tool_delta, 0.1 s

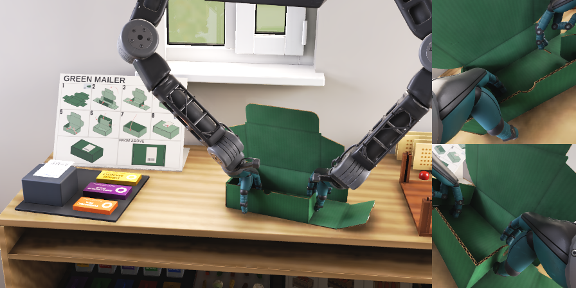R 280 832 1608, -19 95 24, -8 -25 96, 45, tips 15 18 124, 23 79 126, 6 78 124, -10 40 64. L 101 847 1619, 9 99 -8, -39 -3 -92, 72, tips 14 -2 124, 24 -91 126, 7 -89 125, -10 -40 66. Base. Camera 867, 0 38 92, 100 -1 0

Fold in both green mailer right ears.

R479485487501500500507t501492500i500503500m500505501r500500502 L498500512495501500507t500500500i500500500m501487503r500500500 B500500500
